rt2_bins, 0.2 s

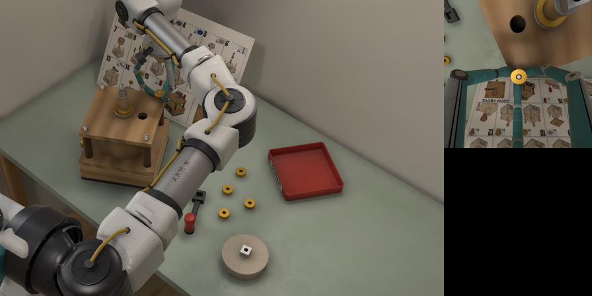R 658 77 182, 0 0 -100, 49 87 0, 22, tips 0 -17 198, 15 11 199, -14 8 198. Camera -316 -581 1272, 61 29 -74, 50 -86 7

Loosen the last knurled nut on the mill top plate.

0 128 129 128 128 128 219 244 128 128 128 128 128 128 128 128 128
